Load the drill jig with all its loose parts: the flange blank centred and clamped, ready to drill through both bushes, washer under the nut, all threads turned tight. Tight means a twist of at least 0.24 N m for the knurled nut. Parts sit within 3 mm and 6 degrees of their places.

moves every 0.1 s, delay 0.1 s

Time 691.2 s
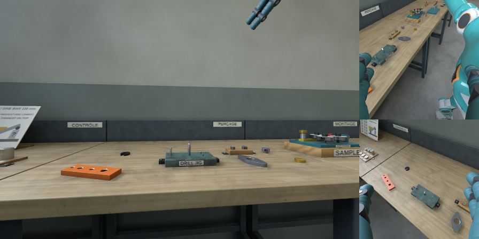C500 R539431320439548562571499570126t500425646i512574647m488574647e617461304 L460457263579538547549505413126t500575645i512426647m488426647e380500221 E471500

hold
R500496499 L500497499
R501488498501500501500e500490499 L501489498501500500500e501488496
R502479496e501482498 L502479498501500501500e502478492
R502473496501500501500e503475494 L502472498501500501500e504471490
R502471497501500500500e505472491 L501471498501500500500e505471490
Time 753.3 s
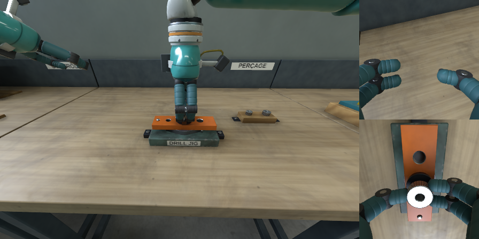C532 R502537318501600501489501401022t500479629i512519630m488518630e569484287 L427512342522557579594510467045t500532629i512469630m488470630e363477241 E500532

R502499500500559500500
R502499500500559500500
R502499500500559500500
R501499500500559500500
R501499500500555500500
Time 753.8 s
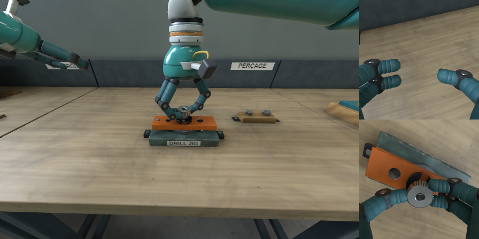C532 R502537318501600501406501465022t500479629i512519630m488518630e569489286 L427512342522557579594510467045t500532629i512469630m488470630e363477241 E500532

R501499500500534500500
R501499500500512500500
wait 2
Rt500512494i500489495m500489495
Rt500504498i500496498m500496498
Rt500499500i500501500m500501500
Rt500498500i500502500m500502500
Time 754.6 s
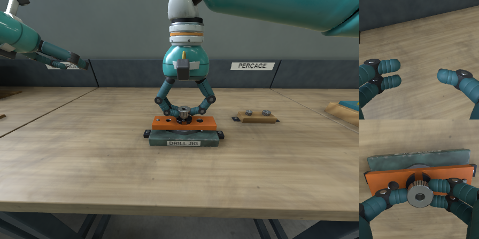C532 R505537313500600501400500506023t500479629i512520631m488519631e572490281 L431512337521557579594510467045t500532629i512469630m488470630e367476236 E500532

Rt500497500i500503500m500503500
Rt500496500i500503499m500503499
Rt500496500i500504499m500505499
Ri500504500m500504500
Ri500502500m500502500
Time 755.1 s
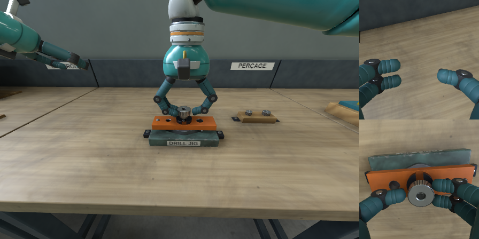C532 R506537313501600501400501506034t500474629i512525630m488525630e572490281 L431512337521558579594510467045t500532629i512469630m488470630e367476236 E500532

hold
R500500500500496500500
R500500500500476500500
R500500500500454500500
R499500500500443500500
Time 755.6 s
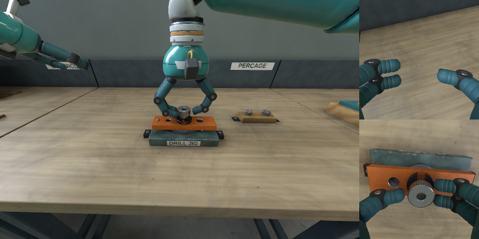C532 R506537313501600501402501481035t500473629i512526630m488525630e572489281 L431512337521558579594510467045t500532629i512469630m488470630e367476236 E500532

R499500500500441500500
R500500501500441500500
R500500501500441500500
R500500500500441500500
R499499500500441500500
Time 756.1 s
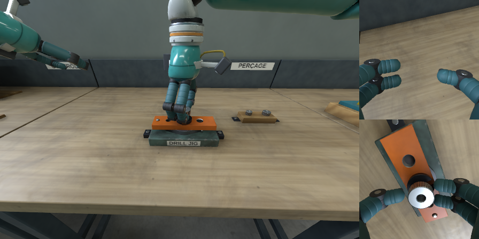C532 R505537313501600501473501404035t500473629i512526630m488525630e573484283 L431512337521558579594510467045t500532629i512469630m488470630e367476236 E500532

R499500500500441500500
R499500500500441500500
R499500499500441500500
R500500499500441500500
R500500500500441500500
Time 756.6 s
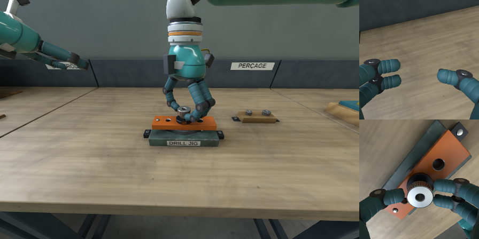C532 R505537313501600501574500433035t500473629i512526630m488525630e573480283 L431512337521557579594510467045t500532629i512469630m488470630e367476236 E500532

R500500500500441500500
R500500499500441500500
R500500499500441500500
R500500500500441500500
R500500499499441500500
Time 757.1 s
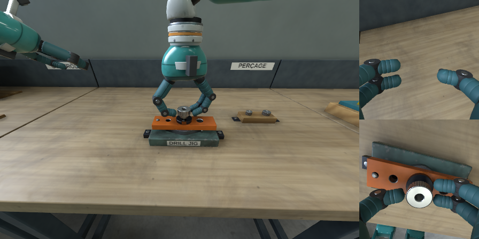C532 R505537313501600501589499546035t500473629i512526630m488525630e573477284 L431512337521557579594510467045t500532629i512469630m488470630e367476236 E500532

R500500499499441500500
R501500500500441500500
R501500500500441500500
R501500500500441500500
R501500500500441500500
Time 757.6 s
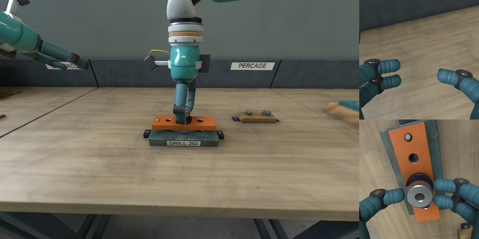C532 R505537313501600501509499600035t500473629i512526630m488525630e573475284 L431512337521557579594510467045t500532629i512469630m488470630e367476236 E500532

R500499500500441500500
R500499501500441500500
R501500501499445500500
R501501500499466500500
R500500500500488500500
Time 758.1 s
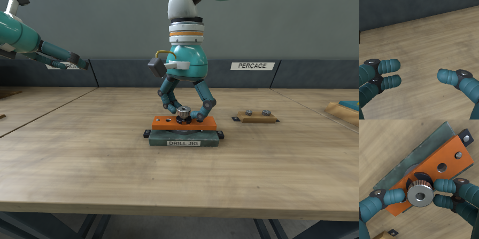C532 R506537313501600501419500558035t500473629i512526630m488525630e574473284 L431512337521557579594510467045t500532629i512469630m488470630e367476236 E500532

hold
hold
R500500500500501500500t500505500i500496500m500496500
R499500500500502500500t500506500i500495500m500495500
R499500499500502500500
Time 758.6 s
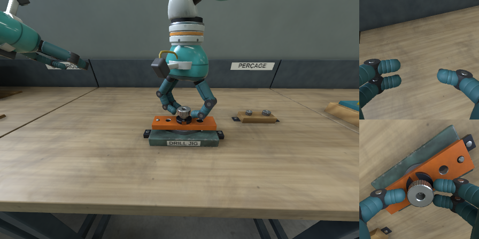C532 R505537313501600501417500555032t500475629i512524630m488524630e574473284 L431512337521557579594510467045t500532629i512469630m488470630e367476236 E500532

R500500499500502500500i500495500m500495500
R500500500500502500500t500497500i500495500m500498500
R500500500500506500500t500500499i500498499m500498499
R500500500500523500500t500508495i500493496m500493496
R500501499501542500500t500516492i500488494m500487494e501506499
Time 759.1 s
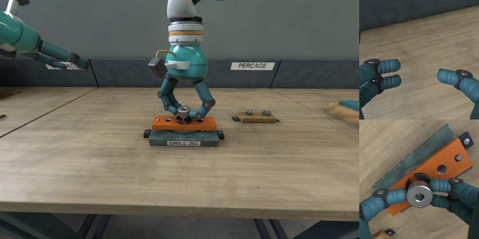C532 R505537313501600501423500564026t500477629i512520630m488520630e574473284 L430512337521557579594510467045t500532629i512469630m488470630e367476236 E500532

R500500500501553500500t500513494i500489495m500488495
R500499500500557501500t500514494i500488495m500487495
R500500500500559501500i500487495
R500500500500560500500t500515493i500486494m500486494
R500500500500559500500t500516492m500485493
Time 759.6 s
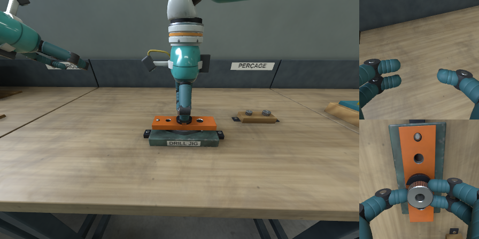C532 R505537313500600501514499599022t500479628i512519630m488519630e574476284 L431512337521557579594510467045t500532629i512469630m488470630e367476236 E500532

R500500500500559500500i500486493
R500500500500559500500
R500500500500559500500
R500500500500559500500
R500500500500559500500e500508499
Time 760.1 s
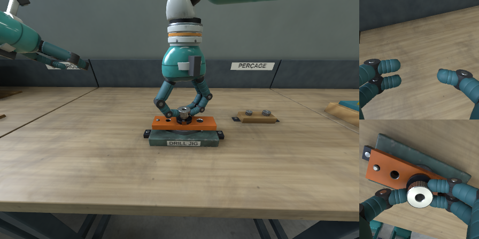C532 R505537313501600501595499532022t500479628i512518630m488519630e573478284 L431512337521558579594510467045t500532629i512469630m488470630e367476236 E500532

R500500500501560500500
R500500500501559500500
R500500500500559501500
R500500500500559501500
R500500500500559500500
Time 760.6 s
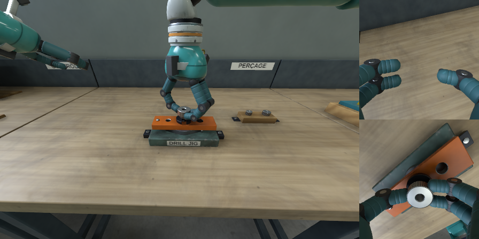C532 R505537313500600501563501422022t500479628i512518630m488519630e573482283 L431512337521557579594510467045t500532629i512469630m488470630e367476236 E500532

R500500500500559500500
R501500500500559500500
R501500500500560500500e499510498
R500500500500560500500
R500500500500559500500
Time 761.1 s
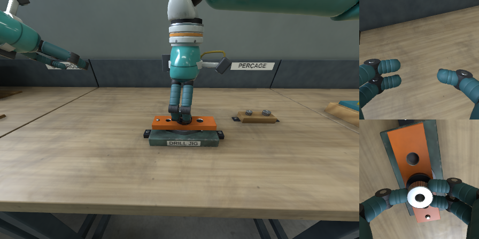C532 R505537313501600501468501405022t500479628i512518630m488519630e573485282 L431512337521557579594510467045t500532629i512469630m488470630e367476236 E500532

R501500500500559500500
R501500500500559500500
R500500500500559500500
R500499500500555500500
R500499500500535500500
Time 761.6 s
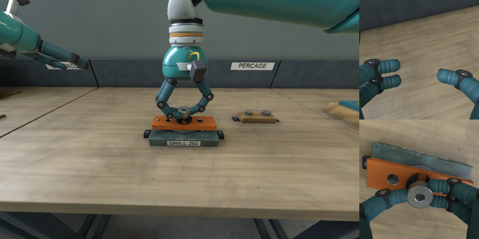C532 R505537313501600501401501485022t500479628i512518630m488519630e572489282 L431512337521557579594510467045t500532629i512469630m488470630e367476236 E500532

R501500500501513500500
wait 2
Rt500512494i500489495m500488495
Rt500504498i500496498m500496498
Rt500499500i500501500m500501500
Rt500498500i500502500m500502500
R500500500t500497500i500503500m500503500
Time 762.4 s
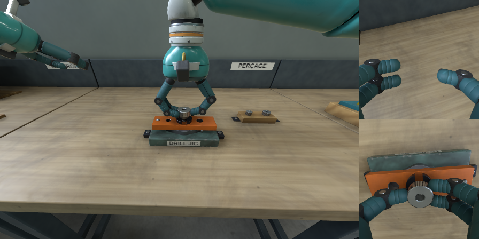C532 R506537313501600502400501506025t500478629i512520630m488520631e572491281 L431512337521557579594510467045t500532629i512469630m488470630e367476236 E500532

Rt500496501i500503500m500503500
R500500500t500496501i500505500m500504500
hold
Rt500499500i500502500
hold
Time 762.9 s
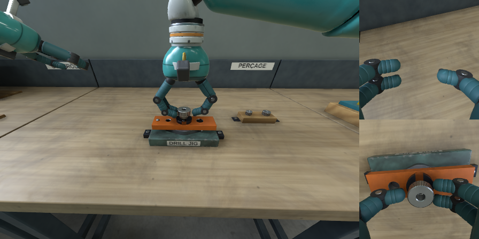C532 R506537313501600502400501506034t500474629i512526631m488525631e572490281 L431512337521558579594510467045t500532629i512469630m488470630e367476236 E500532

R500500500499496500500
R500500500499476500500
R499500501500453500500
R500500501501443500500
R500500500500441500500e501494501
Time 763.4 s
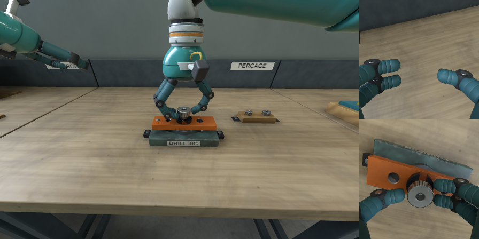C532 R505537313501600501408501460035t500473629i512526631m488526631e572489282 L431512337521557579594510467045t500532629i512469630m488470630e367476236 E500532

R500500500500441499500
R499500501500441500500
R499500501500441500500
R499500500500441499500
R499500500500441499500
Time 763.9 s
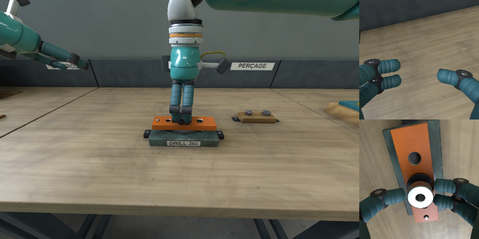C532 R505537313500600501495501400035t500473629i512526631m488526631e573485282 L431512337521558579594510467045t500532629i512469630m488470630e367476236 E500532

R500500499500441500500
R500500499500441500500
R500500500500441500500
R499500500500441500500
R500500500500441500500
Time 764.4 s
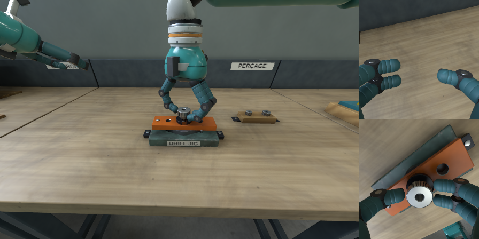C532 R505537313500600501587500451035t500473629i512526631m488526631e573481283 L431512337521557579594510467045t500532629i512469630m488470630e367476236 E500532

R500500499500441499500
R500500499500441499500
R500500499500440500500
R501500500500440500500
R500500499500441500500
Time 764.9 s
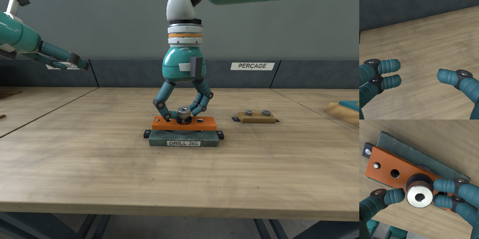C532 R505537313501600502582499557035t500473629i512526631m488526631e573477284 L431512337521557579594510467045t500532629i512469630m488470630e367476236 E500532

R500499499499441500500
R501500500500441499500
R501500501500441499500
R501500500500441500500
R500500500500441500500
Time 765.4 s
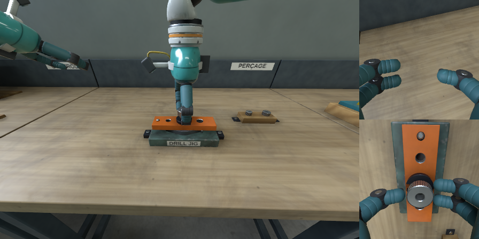C532 R505537313501600501486499599035t500473629i512526631m488526631e573475284 L431512337521557579594510467045t500532629i512469630m488470630e367476236 E500532

R500500500500441500500
R500500501499445500500
R501500501500465500500
R500500500500487500500
hold
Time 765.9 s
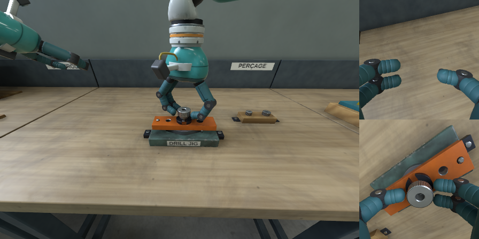C532 R505537313500600501415500553035t500473629i512526631m488526631e574474284 L431512337521557579594510467045t500532629i512469630m488470630e367476236 E500532

hold
R500500500500502499500t500505500i500496500m500496500
R501500500500503499500t500506500i500495500m500495500
Ri500495500m500495500
R500500500500502500500i500495500m500495500
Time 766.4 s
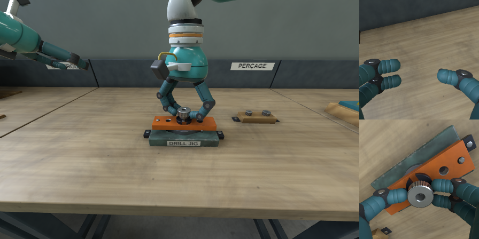C532 R505537313501600501417501555027t500478629i512522631m488522631e573473284 L431512337521557579594510467045t500532629i512469630m488470630e367476236 E500532

R500500500500502500500t500497500i500499500m500499500
R500500500500506500500t500504497i500495497m500495497
R500501500500523500500t500512493i500490494m500490494
R500501499501542500500t500517490i500486492m500485492
R500499499501553501500t500515492i500487494m500487494e501506499
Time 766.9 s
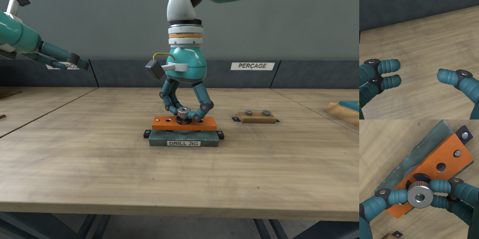C532 R505537313501600501433500574023t500479628i512520629m488520629e573474284 L431512337521558579594510467045t500532629i512469630m488470630e367476236 E500532

R500499500501558501500t500515492i500486494m500485494
R500499500500559500500
R500499500500559500500i500486494
R500499500500560500500
R500500500501560501500
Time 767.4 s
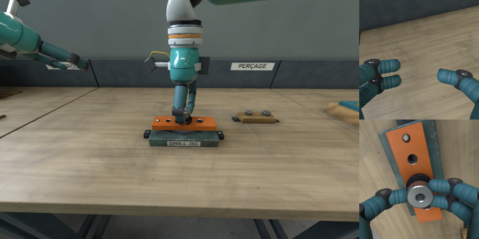C532 R505538315501600501544499590022t500480628i512519630m488519630e573478286 L430513338521557579594510468045t500532629i512469630m488470630e368477236 E500532

R500500500501559501500
R500499501500559500500
R500499501500559500500
R500500501501559500500
R501500501501560501500e501508499
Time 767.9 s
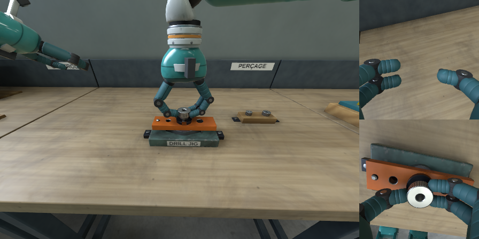C532 R501537316501600501599499511022t500480628i512519630m488519630e569478286 L427512340522558579594510467045t500532629i512469630m488470630e363476239 E500532

R501499501500560501500
R501499501500559500500
R501500501500559500500
R501499500501559500500
R501499500500559500500
